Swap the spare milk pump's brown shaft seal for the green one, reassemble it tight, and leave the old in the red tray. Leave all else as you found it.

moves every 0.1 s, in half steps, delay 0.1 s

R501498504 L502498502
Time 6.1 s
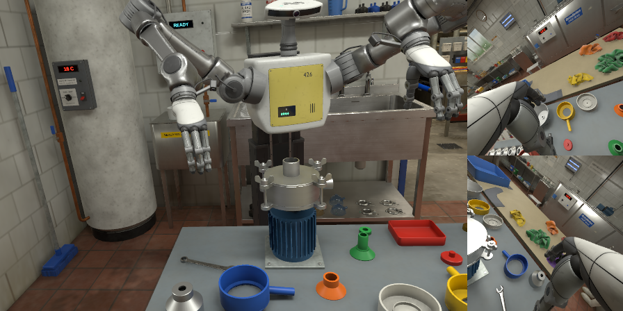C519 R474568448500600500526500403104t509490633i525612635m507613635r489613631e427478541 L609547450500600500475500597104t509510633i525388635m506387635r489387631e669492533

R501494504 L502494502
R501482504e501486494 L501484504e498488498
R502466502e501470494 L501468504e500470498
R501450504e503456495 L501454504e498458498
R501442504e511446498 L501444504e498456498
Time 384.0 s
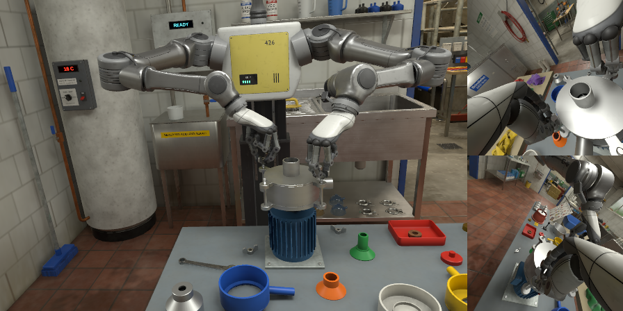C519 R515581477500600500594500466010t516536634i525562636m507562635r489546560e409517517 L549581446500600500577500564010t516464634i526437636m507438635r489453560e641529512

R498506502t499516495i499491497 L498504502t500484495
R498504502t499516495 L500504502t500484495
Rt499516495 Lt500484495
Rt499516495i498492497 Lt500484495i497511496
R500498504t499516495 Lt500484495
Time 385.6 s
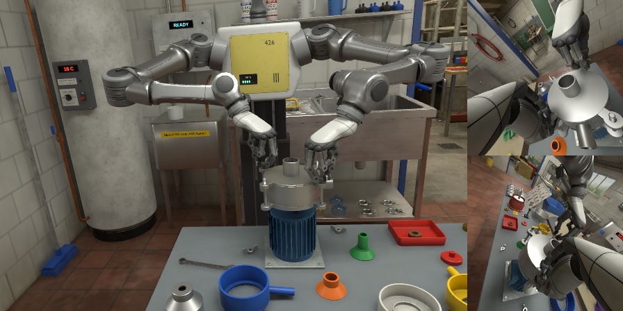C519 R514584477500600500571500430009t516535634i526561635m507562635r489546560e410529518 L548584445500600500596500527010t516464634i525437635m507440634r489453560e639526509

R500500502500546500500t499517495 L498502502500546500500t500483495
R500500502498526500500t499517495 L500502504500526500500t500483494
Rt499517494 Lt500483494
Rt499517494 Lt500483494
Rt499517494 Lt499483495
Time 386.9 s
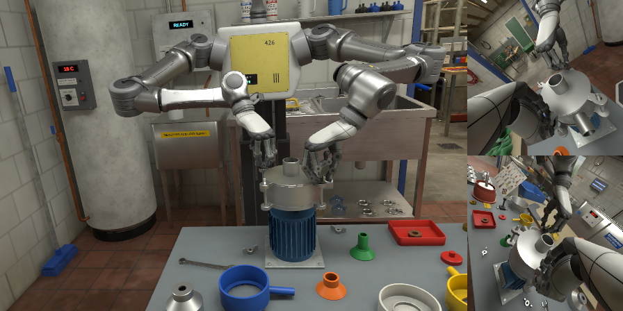C519 R515584477500600499550499413014t516533634i527563635m507563635r489546560e414537518 L548584445500600500600500500014t516466634i525435636m507438635r489453560e634526506

Rt499491500i499512500m500511500r500499506 Lt499508500i500490500m500485500r500501506
Rt499494500r500499506 Lm500489501r500501506
Rt500498500r500499506 Lt500502500i500497500m500496500r500501506
Rt500501500r500499505 Lr500502505
Rr500499504 Lm500501500
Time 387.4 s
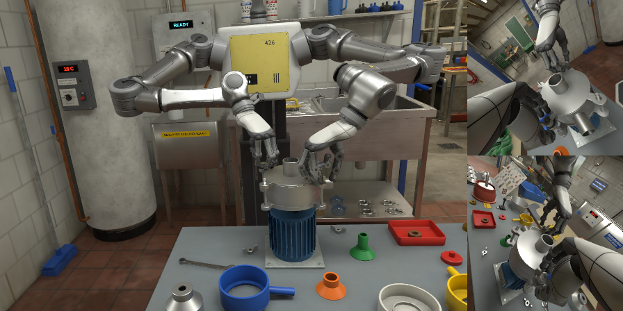C519 R515584477500600499550499413033t514525634i525575635m507575635r489545568e414537518 L548584445500600500600500500033t515474634i525425635m507424635r489455568e634526506

Lr500501502
L498496502
R498492502 L498490502
R498482502e497480494 L498482502
R498466502r500500501 L501466506500498500500
R496456500500498500500 L505454512500496500500
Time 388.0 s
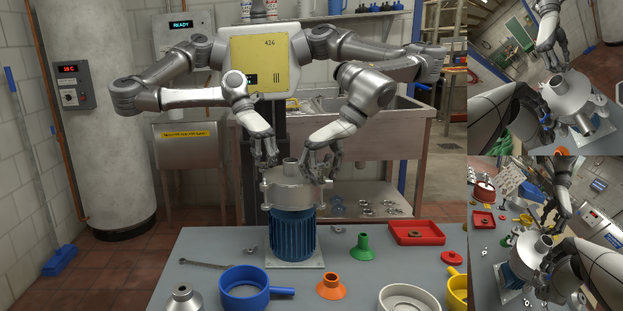C519 R515583477500600500550499413033t515526634i525575635m507575635r489544571e414535518 L548583445500600500600500500032t515474634i525425635m507425635r489457571e634525506

R483454492502494500500 L515452527500488500500
R468464479500490500500 L524460544500478500500
R457492470500488500500 L538474565500468500500
R453522466500486500500 L548490582502460500500
R457550470500486500500 L553512591502454500500
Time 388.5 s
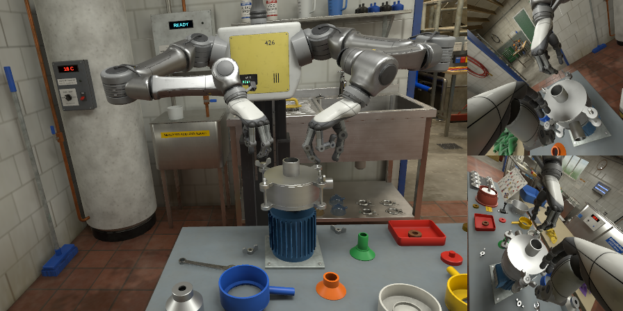C519 R509575473500600500555500416033t515526634i525575635m507575635r489544572e409527519 L553573453500600499599500515032t515474634i525425635m507425635r489457571e644519513

R463570475500488500500 L553528593500452500500
R472586481500490500500 L551548590500454500500
R479594486500494500500 L546564580502460500500
R485602491498496500500e506556516 L539582567502468500500
R489604495498498500500 L529594551500474500500
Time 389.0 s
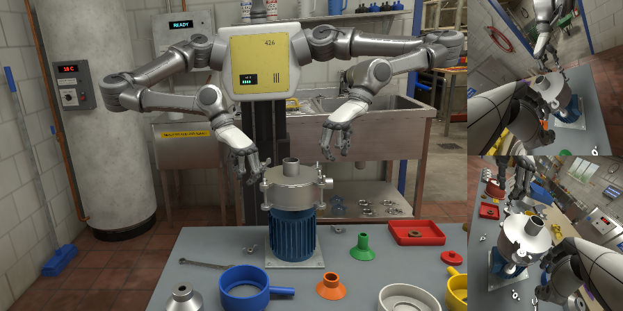C519 R501593466500600501563501422033t515526634i525575635m507575635r489544572e405535524 L567582476500600499586500552032t515474634i525425635m507425635r489457571e663520534

R494606499 L520604536500482500500
R498606502 L510610523500490500500
R498608502 L503614512500494500500
R498604502 L501614506
R498590502 L498612504e475574510
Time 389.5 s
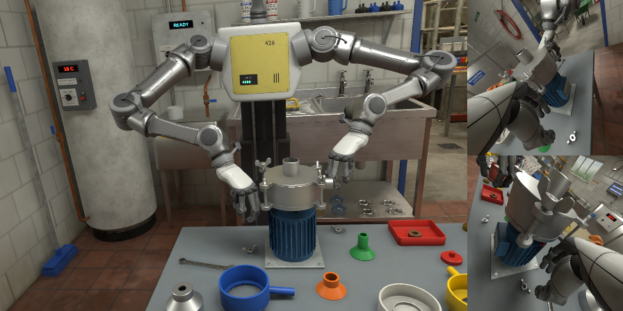C519 R500621465500600501564501423033t515526634i525575635m507575635r489544572e409551529 L572608484500600500577500564032t515474634i525425635m507425635r489457571e664539545

R498570502 L500608502e475566508
R498544502 L498592502
R500522504 L498572502
L498544502
R498500502 L498522502
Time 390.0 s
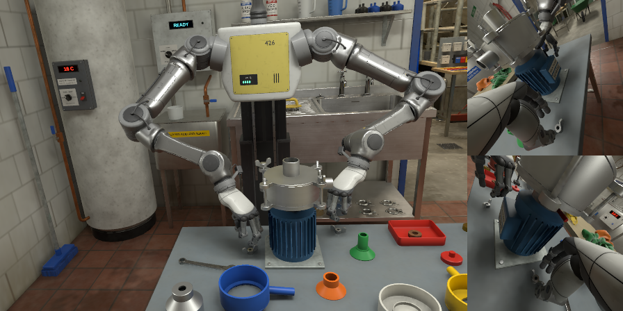C519 R500637465500600500564500423033t515526634i525575635m507575635r489544572e413561532 L572634484500600500577500564032t515474634i525425635m507425635r489457571e659555548

hold
L500500502
hold
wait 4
L498498500
hold
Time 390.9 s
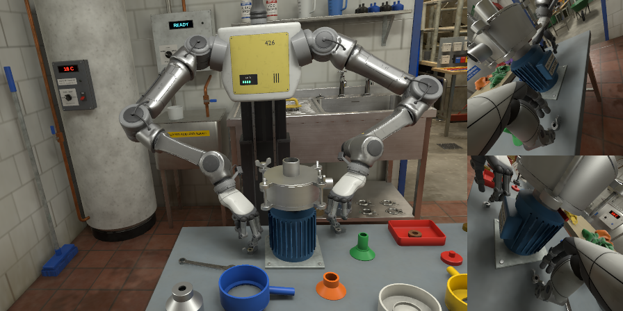C519 R500637465500600500564500423033t515526634i525575635m507575635r489544572e413562533 L572637484500600500577500564032t515474634i525425635m507425635r489457571e658557549

hold
hold
R502500500500508500500 L496502502500492500500
R506504497500516500500 L496508500500482500500
R510514495500520500500 L494518501500480500500
R510522495500518500500 L496524500498484500500
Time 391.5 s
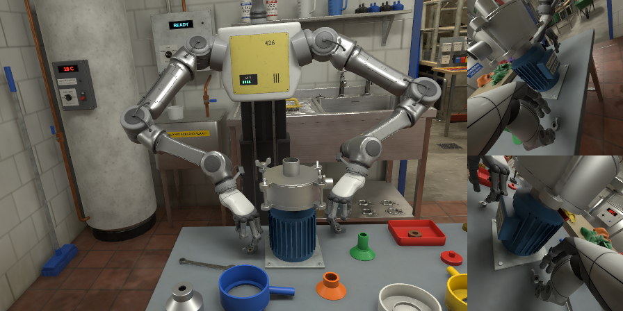C519 R500638465500600500559500420033t515526634i525575635m507575635r489544572e414564533 L571638484500600500573500569032t515474634i525425635m507425635r489457571e657560550

R506530497498512500500e523526508 L496528500498490500500
R500530500 L498528502
R498526502 L498520502
R498518502 L498514502
L498506502
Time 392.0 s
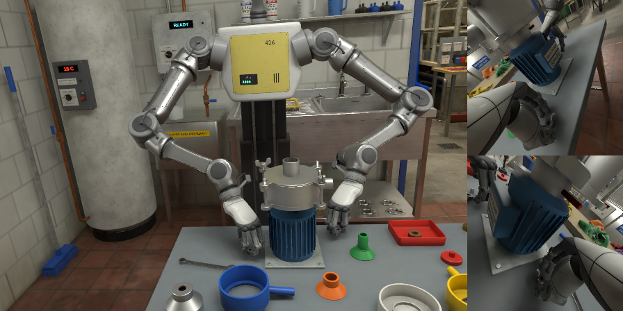C519 R501645464500600500552500415033t515526634i525575635m507575635r489544572e419570536 L571645483500600500567500574032t515474634i525425635m507425635r489457571e653567554

R500500502
L500500502
hold
Rt500502500i500499500m500499500 Lt500499500i500501500m500501500
Rt501505500i500496500m500495500 Lt501496500i500504500m500505500
Rt501505500
Rt501505500i500496500m500495500 Li500504500m500505500
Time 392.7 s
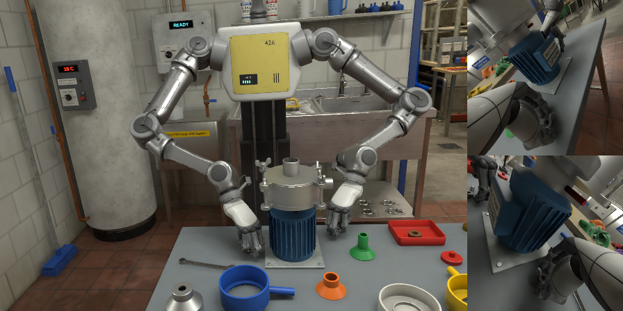C519 R502646464500600500552500415027t515529634i525573635m507572635r489544572e420571536 L571646483500600500567500574029t515472634i525427635m507428635r489457571e653568554

Rt501504500i500496500m500495500 Lt501496500i500504500m500505500
Rt501504500i500496500m500495500 Li500504500m500505500
Rt501504500i500495500m500495500 Lt501496500i500504500m500505500
Rt501504500i500495500m500495500 Lt501496500i500504500m500505500
Rt501504500i500495500m500495500 Lt501496500i500504500m500505500
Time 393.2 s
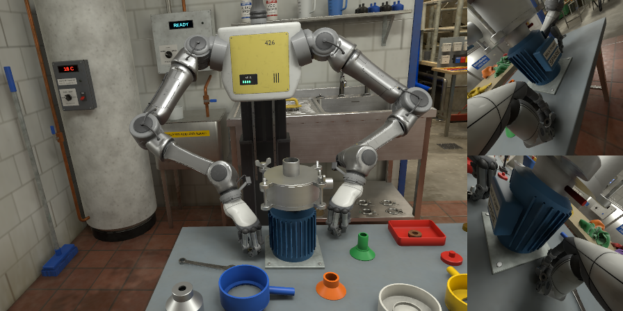C519 R502646464500600500552500415015t516535634i526566635m507565635r489544572e420571536 L571646483500600500567500574018t515469634i525433635m507435635r489457571e653567554

Rt500499500i500495500m500501500 Lt501495500i500505500m500505500
Ri500497500 Lt501495500i500505500m500505500
Rt501508498i499498499m500496498r500500499 Lt500499500i500505500m500500499
Rt502515496i499497498m499492497r500500497 Lt501494498i500501499m500502498
Rt501511498i499498499m500495499 Lt501487496i499503498m500505497r500500498
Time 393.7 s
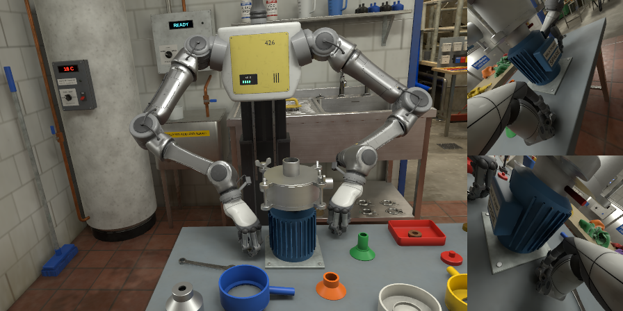C519 R502646464500600500552500415012t516535634i525563636m507563635r489544571e420571536 L571646483500600500567500574012t515468635i526439636m507439635r489457571e653567554

Rt501511497i499496498m500495498r500500497 Lt502481494i499506497m499508497r500500497
Rt501512497i499494498m500494498r500500497 Lt502482495i498508497r500500497
Rt501513496m499493497r500500497 L498498502t501483495m499508497r500500497
R498492502t501513496r500500497 L498492502t501484495r500500497
R498482502t501513496r500501497 L498482502t501484495r500500497
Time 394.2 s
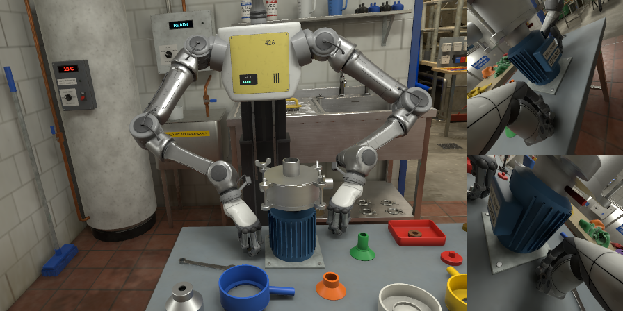C519 R502646464500600500552500415010t516537634i526563635m507563635r489544566e420571536 L571646483500600500567500574009t516465634i525438635m506440635r489457567e653568554

R498462502t501513496r500501497 L498458502t501484495i499509497r500500497
R498446502t501513496i499493498m500493497r500501497 L498436502t501484495r500499497
R500426502t501513496r500501497 L500412502t501484495r500499497
R498412502t501514496e478452476 L500396502t501484495
R498402500t501515495i498493497m500492496r500501499e475442472 L498384500t501484495i498508497r500499498
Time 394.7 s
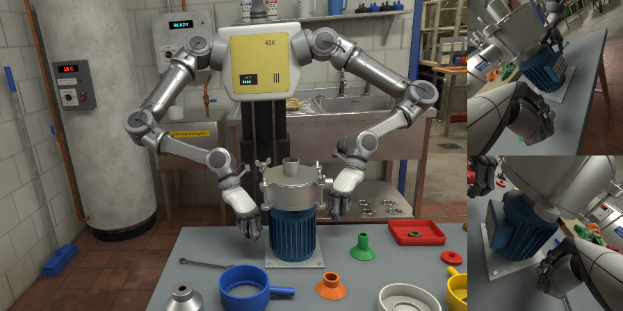C519 R501633464500600499552500415010t516537634i526563635m507563635r489546561e416566534 L571631483500600499567501574009t516465634i526438635m506441635r489456562e657561553

R498402502502500500500t501517494i498492497m500491496e479442472 L498382500t501484495
R500400502t501517494e481442474 L496378500t501484495r500498499
R498398502t501517494e484442475 L494378501t501484495
R498398502t501517494e486440475 L488378497502502500500t501484495
R498400502t501517494e488438475 L481384494502504500500t501484495
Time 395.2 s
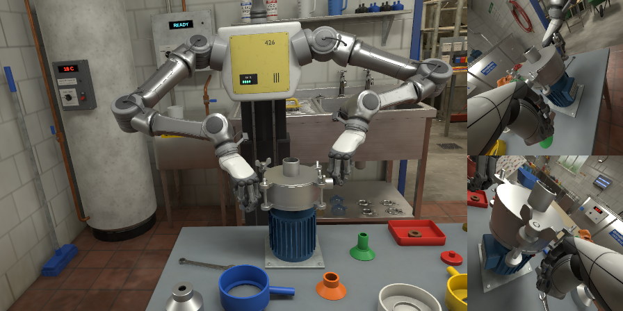C519 R501608464500600500552500415009t516537634i525563635m507563635r489546561e410552528 L570601483500600499567501574009t516465634i526438635m506441635r489454560e663543547

R498400500t501516494m499491496e490438477 L471388489500506500500t500484495
R500402500500498500500t501516494e492440479 L460398482500510500500t500484495
R504404496500492500500t501516494e496434476 L443420473500512500500t500484495
R511414489500482500500t501516495 L431446468500514500500t500484495
R522432474500464500500t501516495 L435484470500514500500t500484495
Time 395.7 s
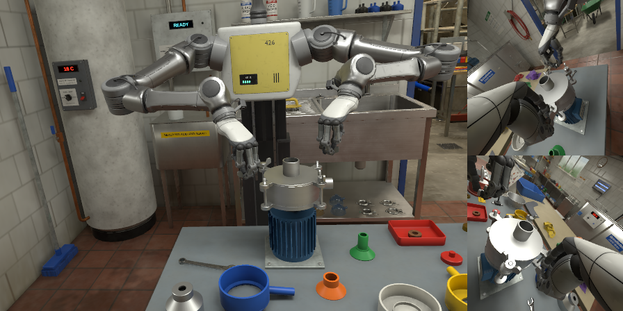C519 R502583463500600499555500417009t516537634i525563635m507562635r489546561e407536523 L560577478500600500573500569009t516465634i526438635m506441635r489453560e661529534

R530454461502446500500t501516495 L450514477500510500500t500484495
R538474454502436500500t501517494 L471524489500506500500t500484495
R542488452500434500500t500517494 L490516497t500484495
R534504461498446498500t500516494 L500508502t500484495
R525516471498460498500t500516495 Lt500484495i498509497
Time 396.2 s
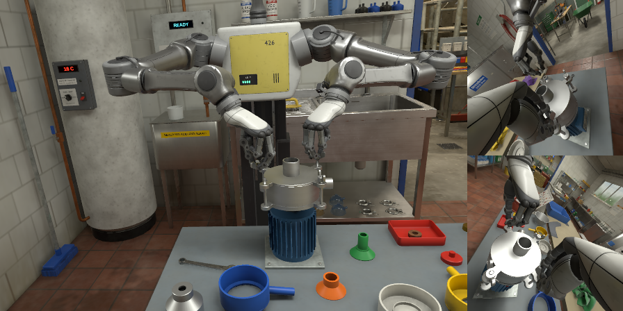C519 R511575452499600500588501453009t516537634i525563635m507562635r489546561e414521514 L552579473500600500577500564009t516465634i526438635m506441635r489453560e653533525

R511520487500478498500t500516495 Lt500484495
R502516496500490498500t500516495 Lt500484495
Rt500516495 Lt500484495
R498502504t500516495 Lt500484495
Rt500516495 Lt500484495
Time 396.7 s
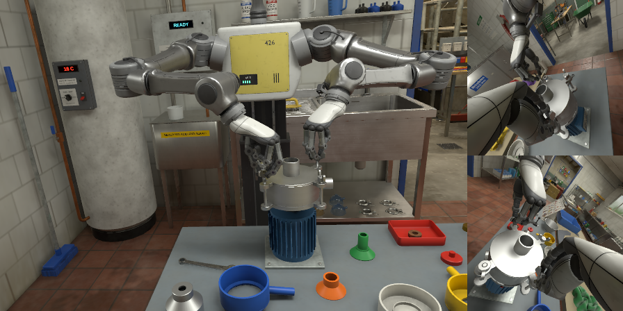C519 R513579449501600500594500466010t516537634i525563635m507562635r489546561e420522511 L552579474500600500577500564009t516465634i526438635m506441635r489453560e653534525

Rt500516495 Lt500484495
Rt500516494 L498498502t500484495
Rt500516494 Lt500484495
Rt500516495 Lt499484495
Rt500516495 Lt499484495
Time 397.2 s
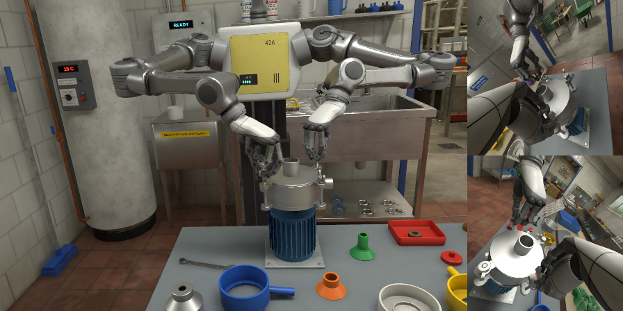C519 R513579449501600500594500466009t516537634i525563635m507562635r489546561e420522511 L552579474500600500577500564009t516465634i526438635m506441635r489453560e653534525

Rt500516495 Lt499484495
R496498502t500516495 Lt499484495
Rt500516495 Lt499484495
Rt500516495 Lt499484495
Rt500516495 Lt499484495
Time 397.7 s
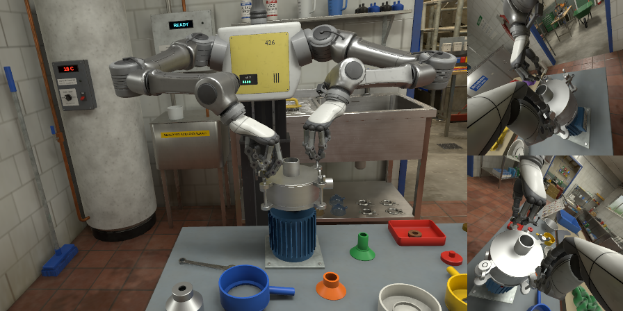C519 R513579449500600500594500466010t516537634i525563635m507562635r489546561e420522511 L552579474500600500577500564009t516465634i526438635m506441635r489453560e653534525

Rt499516495 Lt499484495
Rt499516495 Lt499484495
R498500502t499516495 L500500500t499484495
R496502502500500502500t499516495 L500504500t499484495
R496506502t499516495 L500506500t499484495
R498506502t499516495 L498508502t499484495
R498508504t499516495 L498508502t499484495
R498506504t499516495 L498506502t499484495i498509496
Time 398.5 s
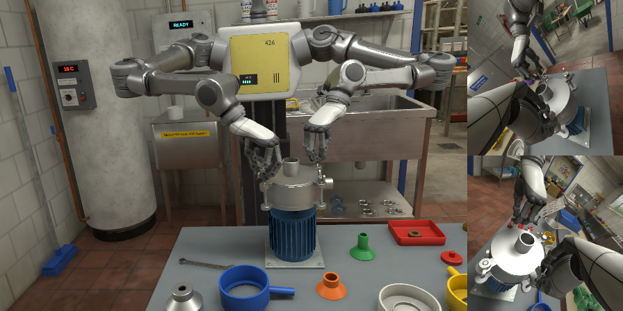C519 R513581449500600500594500466010t516537634i525563635m507562635r489546561e420522511 L552581473500600500577500564009t516465634i526438635m506441635r489453560e653535525

R496508504t499516495 L498504502t499484495
R496504502t499516495 L498502502t499484495
Rt499516495 Lt499484495
Rt499516495 Lt498484495i498509497
Rt499516495 Lt498484495
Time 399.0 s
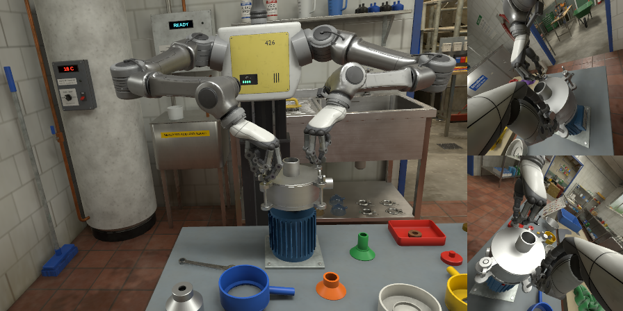C519 R513582449500600500594500466009t516537634i525563635m507562635r489546561e420523511 L552582473500600500577500564009t516465634i526439635m506441635r489453560e652536525

Rt499516495 Lt498484495
R498500502t499516495 L498500502t498484495
R498502502t499516495 L498502502t498484495
R496506502500504500500t499516495 L498504502500502500500t498484495
R496508502500510500500t499516495 L498506502500508500500t498484495
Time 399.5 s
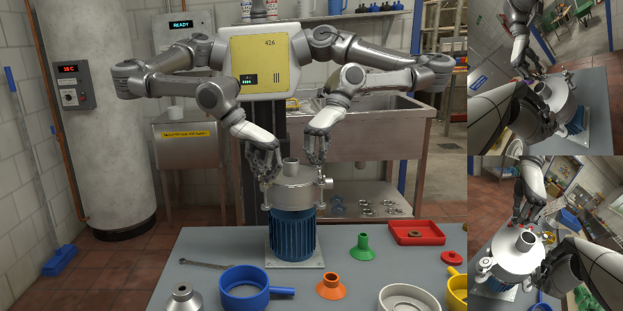C519 R513582449500600500594500466009t516537634i525563635m507562635r489546561e420523511 L552583473500600500577500564009t516465634i526438635m506441635r489453560e652536525

R496508502500524500500t498516495 L498506502500524500500t498484495
R496504502498546500500t498516495 L498502502500548500500t498485495
R496500504498564500500t498515495 L498502502500564498500t498484495m500506497
R496500502500572500500t498515495 L498504502500572498500t498485495
R496502502500568498500t498515495m499490495 L498502502500566500500t498484495
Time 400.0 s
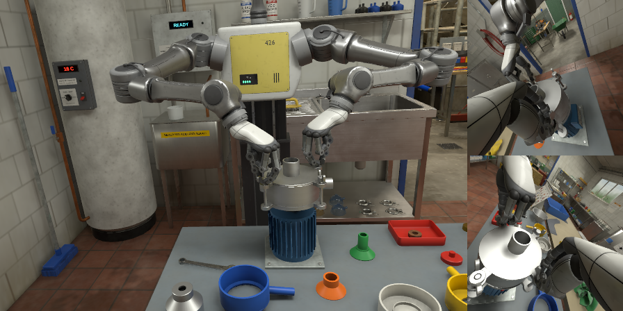C519 R513584449499600500580501440009t516538634i526564635m507563635r489546561e419527512 L552584473500600500592500539009t516465634i525438635m506441635r489453560e653530523

R496500502498554500500t498515495 L498502502502554500500t498484495
R496500502498536500500t498515495 L498502502502536500500t498485495
Rt498515495m500491496 Lt498485495
R496500502500506500500t498515495 Lt497485495
Rt498515495 Lt497485495
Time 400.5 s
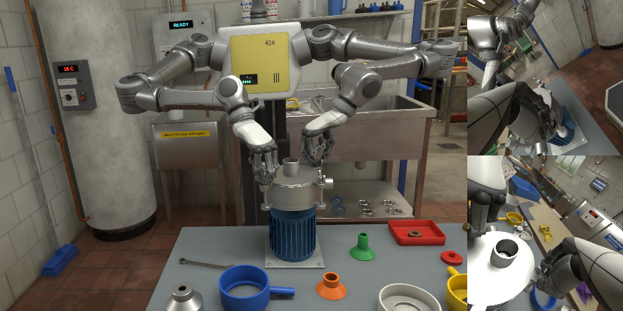C519 R513584449500600500550500413009t516538634i526564635m506562635r489546561e421534513 L552584473500600500600500500009t516465634i526438635m507441635r489453560e649524519

Rt498515495 Lt497484495
Rt499508498i499496499m500495498 Lt499492498i499505499m500503499
Rt500501500i499500500m500499500 Lt500501500i500501500m500501500
Rt500499500i500501500m500501500 Li500499500m500499500
hold
Rt500499500i500500499m500501500 Lt500500499i500499500m500499500
Rt500499500i500500499m500501500 Lt500501500i500499500m500498500
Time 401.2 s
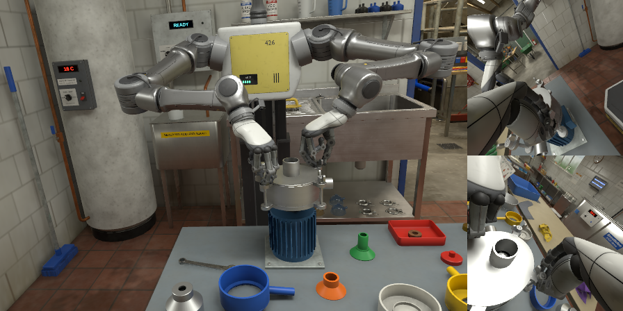C519 R513584449500600500549500413013t516536634i526566636m507564635r489546561e421534513 L552584473500600500600500500013t516467634i526437636m507440635r489453560e649525518

Rt499495500i500504500m500505500 L498498502t499505500i500495500m500494500
Rt499492500i499509500m500509500r500498505 Lt499508500i500489499m500486500r500502505
Rt499492500i499511500m500509500r500497507 Lt499508500i500489500m500487500r500503507
Ri500506500m500506500r500497507 Lt499504500i500493500m500492500r500503507
Ri500501500r500499505 Lt500500501i500498500r500501506
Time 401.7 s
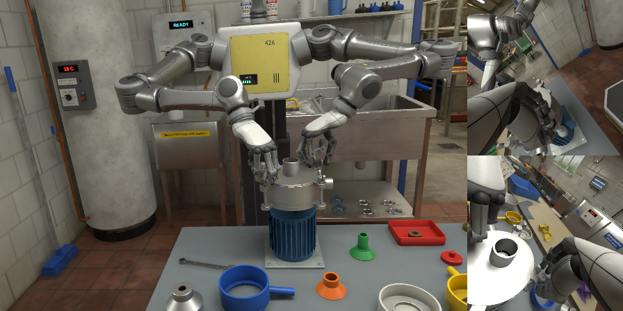C519 R512584449500600500549500413031t515528634i525576635m507573635r489544566e421534513 L552584473500600500600500500033t514475634i526425635m507426635r489456566e649525518

Rr500500504 Lt500499500
hold
Lr500500501
R500496502 L498494502
R500490502 L498488502
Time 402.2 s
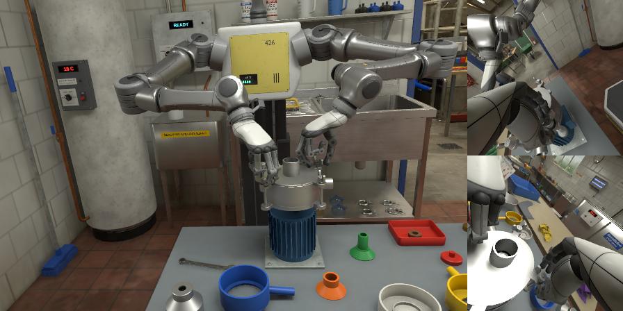C519 R512584449500600500549500413032t515527634i525576635m507575635r489543571e421534513 L552584473500600500600500500033t515474634i526425635m507425635r489457571e649525518

R498480504500498500500 L500478502
R496468504 L500466502500496500500
R493462509500494500500 L502460502500486500500
R487460513500488500500 L504460500500470500500
R484468518500484500500 L508464495498456500500
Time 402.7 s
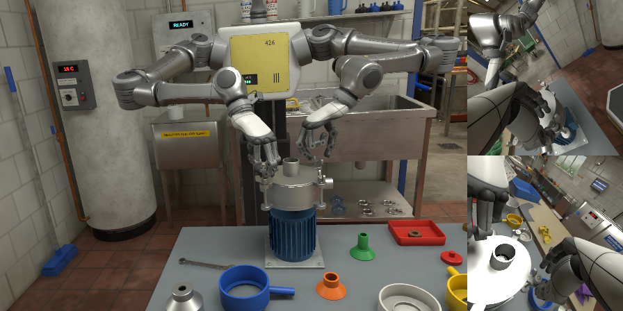C519 R512578450500600500552500415032t515526634i525575635m507575635r489543571e420531513 L552577473500600500600500507033t515474634i526425635m507425635r489457571e650521519

R484478518500486500500e478474506 L511472491500446500500
R487490513500490500500 L511480491500448500500
L509488493500460500500
R498498502 L506492497498476500500e505500506
hold
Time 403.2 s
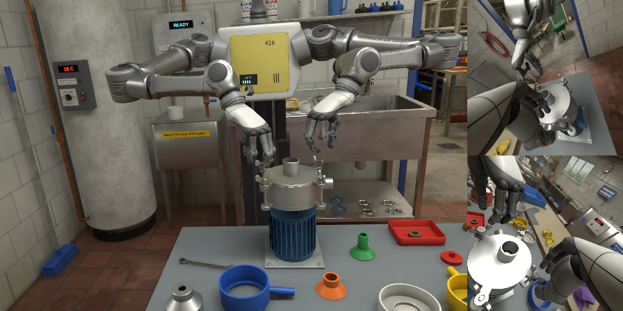C519 R509574453500600500560500420032t515526634i525575635m507575635r489543571e415526514 L555572470500600500589500545033t515474634i526425635m507425635r489457571e655520523

L498498502
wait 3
Li500499500
Lt501493501i501488501m500494502r500500502
Lt505470497i502459496m500476505r500501517
Lt510444485i503436481m500441497r496473551
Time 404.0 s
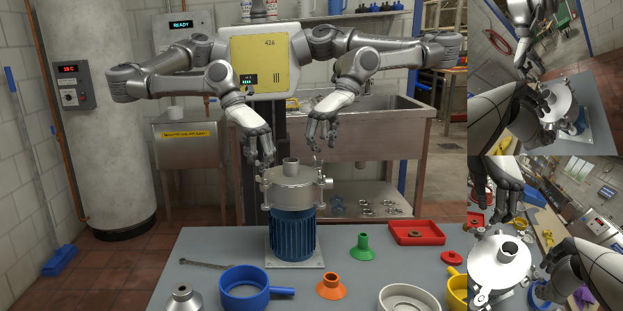C519 R509574453500600500560500420032t515526634i525575635m507575635r489543571e415526514 L555572470500600500588500547034t515473634i526422635m507424635r489457572e655519524

Lt514434469i501442475m498426480r493418550
Lt511450470i500468480m498441473r492395518
Lt506474480i500487489m498474483r496415481
Lt501496497i500493493m499490490r499470485
Lt499502501i496507507m499504504r500494495
